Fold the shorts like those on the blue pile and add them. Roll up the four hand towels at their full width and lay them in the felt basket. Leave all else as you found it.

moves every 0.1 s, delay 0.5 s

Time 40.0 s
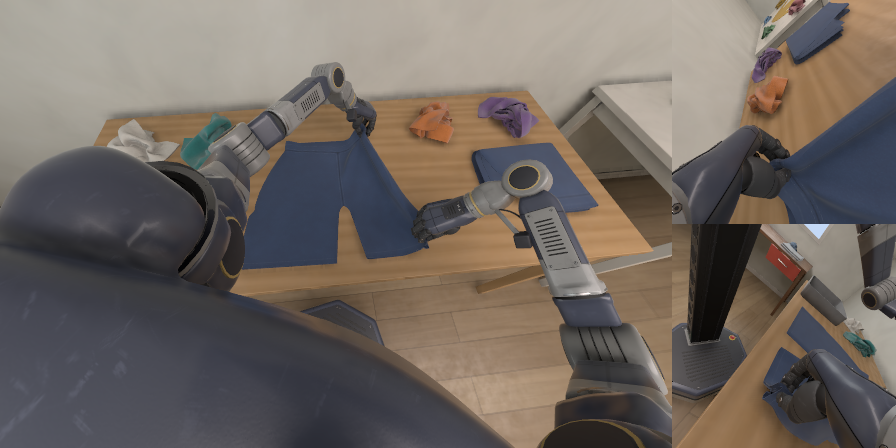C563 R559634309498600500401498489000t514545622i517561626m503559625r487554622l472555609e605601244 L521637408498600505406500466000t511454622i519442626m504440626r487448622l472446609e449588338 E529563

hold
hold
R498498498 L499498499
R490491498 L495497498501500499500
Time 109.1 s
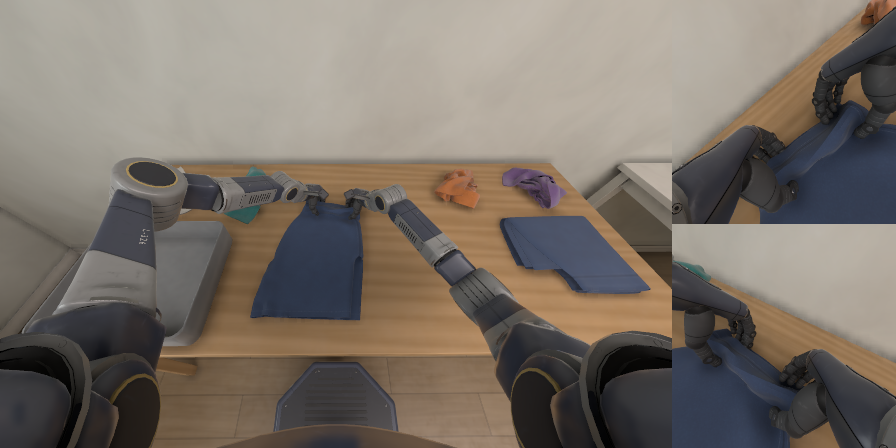C551 R512653387467594503491494599044t515519624i521578625m505580625r488581621l472583609e573612292 L483653391515599499469504405041t516478624i521422626m505421625r488419622l472417609e424563316 E500552

R501503496t501525494i500488498m500493499r500496500l500496500 Lt502471493i500513498m500507498r500503500l500503500
Rt501519495i500490498r500495500l500496500 Lt501475493i500513497m500508498r500503500l500503500
Rt500507498i500495499r500494500l500495500 Lt500490497i500508498m500506499r500505500l500505500
Rt499497502i500499500m499496500r500493500l500494500 Lt499502502i500502500m500504500r500507500l501506500
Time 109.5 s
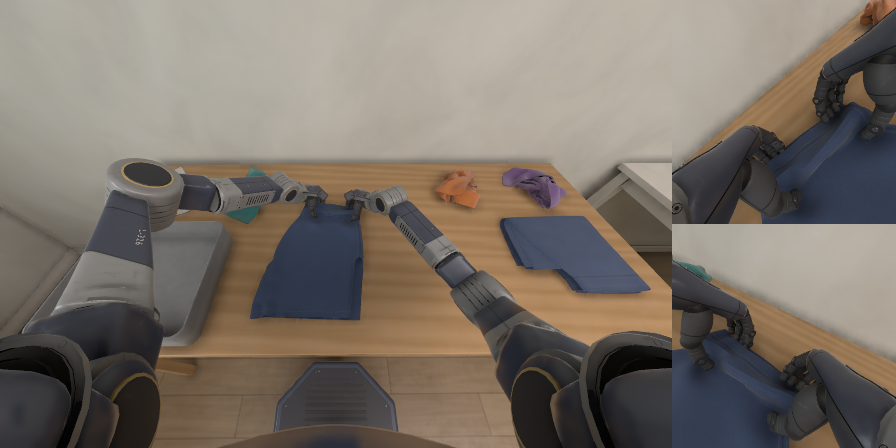C551 R512653386467594503491494599046t516517624i521577625m504579626r487578621l472580609e574613291 L483653390515599499469504405049t516485624i521422626m504422626r488422622l472420609e422563316 E500552

Rt499494503i500500501 Lt499507504i500500501m500502501l501505500
Rt499495502i500501501 Lt499507503r500504500l500504500
Rt500496501m500498500r500496500l500498500 Lt499505502m500502501r500503500l500503500
Rt500497501r500496500l500498500 Lt499505501r500503500l500503500
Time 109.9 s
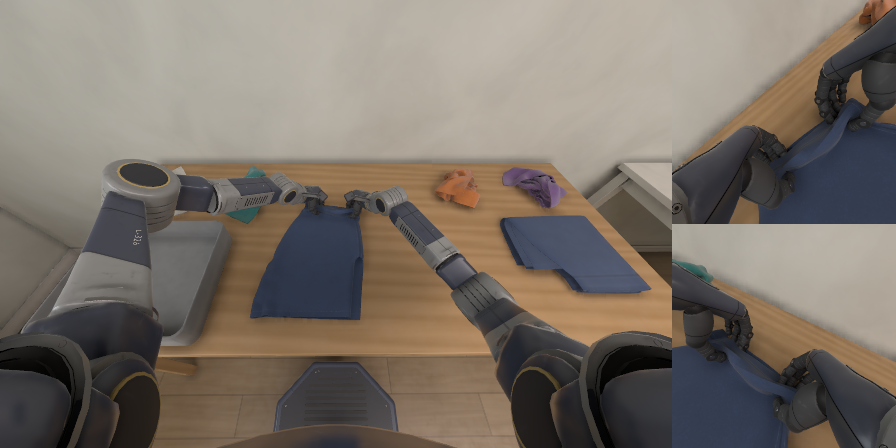C551 R512652385467594503491494599017t516538620i521567624m505573625r487573621l472574609e574613290 L483653389515599499469503405014t517460619i521433624m504429624r487427622l472425609e422563315 E500552

Rt500497501 Lt499505501i500499500
Lt499504501
Rl500499500 Lt499504501i500499501l500501500
Rt500499500 Li500499501
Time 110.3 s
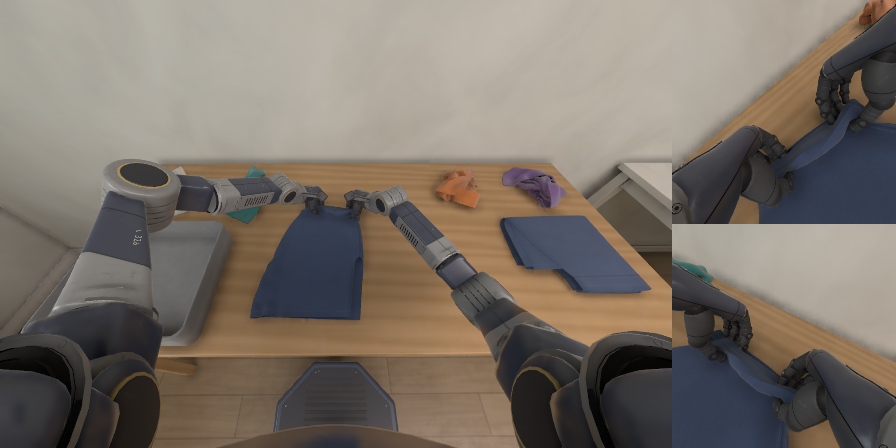C551 R512652385467594503491494599020t515533623i521567625m504570625r488568622l472568609e574613290 L483653389515599499469504405017t516464622i521434624m504431625r487434622l472432609e422563315 E500552

R501503497t500497500i500501500r500499500l500501500 L499501497t499504501i500499501m499500500r500498500l500499500
R501503496i500499501m500497501r500501500l500503500 L499501496t499504501r500497500l500497500
R502503495t500503500m500500501r500498500l500501500 L499501496t500500501i500502500m500501500r500501500l500501500
R502503495t501511497i500496499m500498499l500499500 L499502495t500493499i500505499m500503499e497504498
R501504496t502523493i499489497m500494498 Lt501483495i499510497m500506498
R501504496t503531487i499483494m500490497r500496499l500498500 L499501496t503474489i499516495m500510497r500502500l500502500
R501503496t503527487i499484494m500491497 L499501497t503472487i499517494m500510497
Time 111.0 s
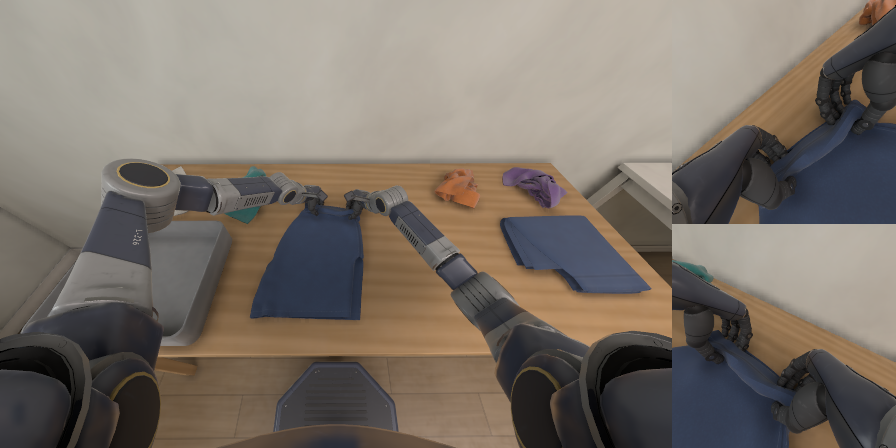C551 R512652384467594503491494599024t515529624i521567625m504569625r488566622l472566609e574613290 L483653389515599499469504405022t516469623i521433625m504431625r487436622l472435609e422563315 E500552

R502503496t503523488i500484494m500492497l500498500 L499501497t503477488i500516494m500509497r500502500
R502503496t503523488m500491497r499497500l500498500 L498501496m500509497l500502500
R502503496i500483494 L498501496t503477488i499517494m501510497r500502500
R502503496t503523488i499482494r500496500l500498500 L498501496r500502500l500502500
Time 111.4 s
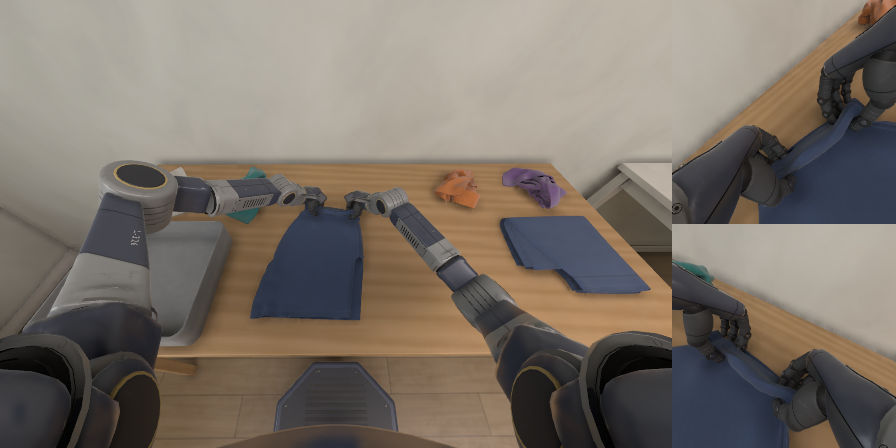C551 R513653384467594503491494599014t516537622i521564625m505568625r488566622l472567609e574614289 L483654388515599499469504405014t516463622i521436625m504433625r487437622l472435609e421563315 E500552

R502504496t503524488m500491497r500496500 Lt502476488i499518494m501510497r500502500l500502500
Ri498481493l500498500 Lt503476487r500502500
Rm500490497r500493498 Li499519493m500511496
Rt502524487i499480493l500498500 Lt502475487i498520493r500502499l500502500
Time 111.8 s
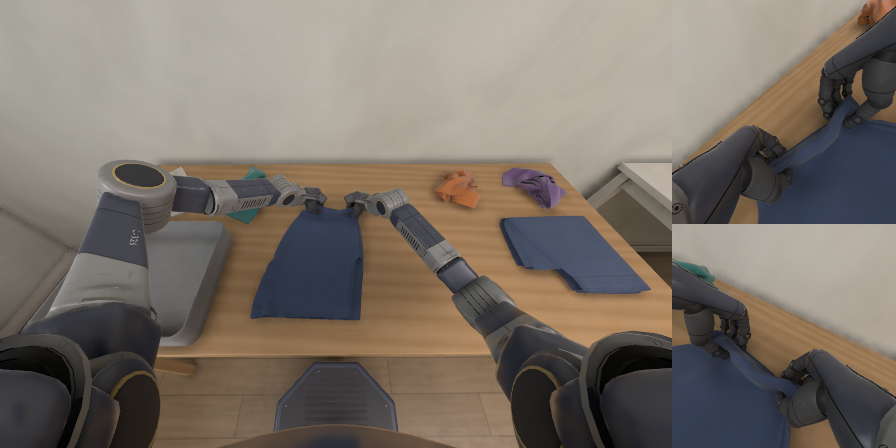C551 R513653383466594503491494599006t517544620i521563624m505565624r488565622l472564609e574614288 L482654388515599499469504405005t517457621i522438624m504435624r487439622l472437609e420563315 E500552

Rr501493497 Lm500511496
hold
Rt502525486m500490496 Lt503474486i499521492m501512496r500502500
Rt502525486i498480492r500496499 Ll500501500
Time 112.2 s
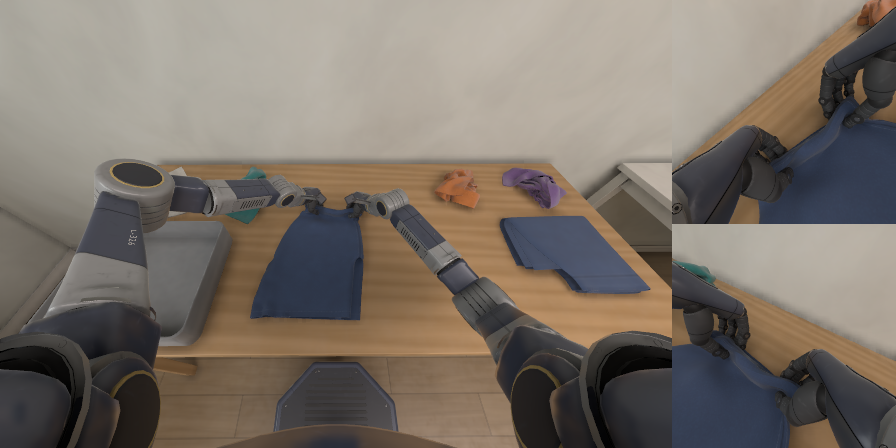C551 R513653382466594503491493599005t517544621i521564625m505565625r488563623l472562609e574614288 L482653387515599499469504405005t517456621i522438625m505436625r487441622l472439609e420562315 E500552

Rr500497499
hold
R502500497r500496499 L498499497m500512495
R502496496 L498494496
R502492497i499479492 L499490496r500501500
R501489497 L499488496i500522492r500501500l500501500
R501485496r501497499 L499485496
R501483495t502526486 L500483495t503473486r500501500
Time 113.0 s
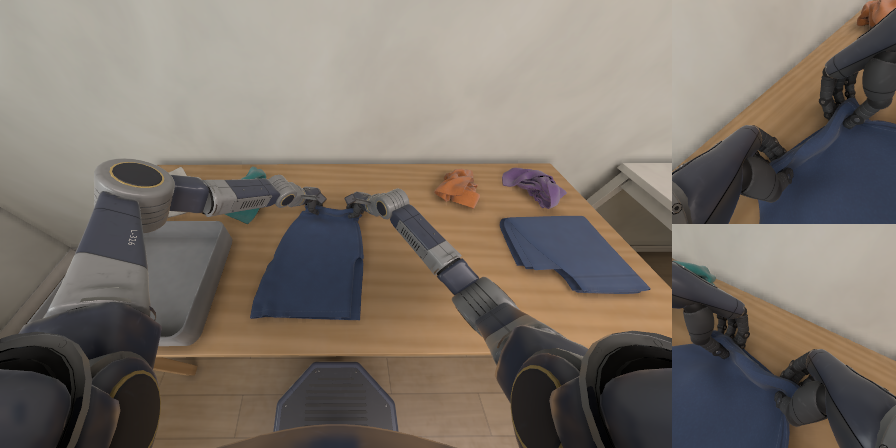C551 R513653382466594503491494599005t517544621i521564625m505564625r488560621l472560609e574614288 L482653387515599499469504405005t517457621i520438625m504437626r487443622l472442609e420562315 E500552

R501482494r500497499 L500482494t503473485m501510496
R501482494m500490496l500499500 L500482493t503472485i499522491r500502500l501501500e497486498
R501482494e505494505 L500481494m500511496e498485498
R501482495 L500482494
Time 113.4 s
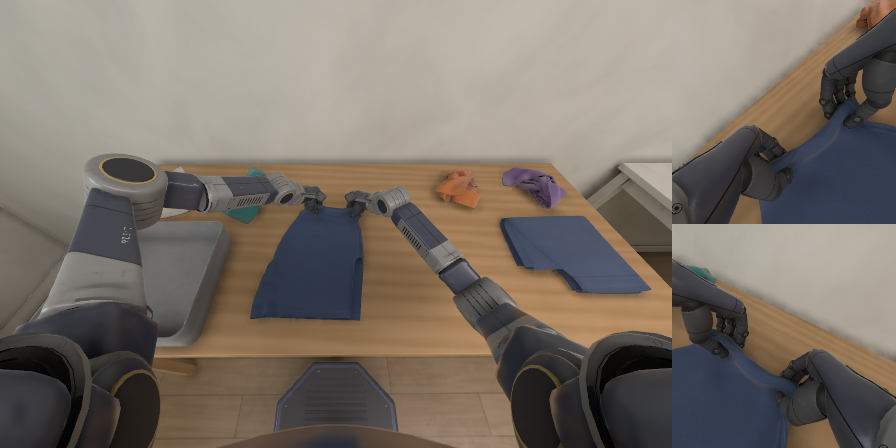C551 R513650381467594502491495599005t517544621i522563625m504564625r487558621l472560609e575614288 L482650386514599499469503405003t516457621i520438625m504439625r487444622l472442609e418559314 E500552

R501483494r501497499 L500482494
R501483494 L499483494i502523491l500501500
R501487496 L499487496
hold
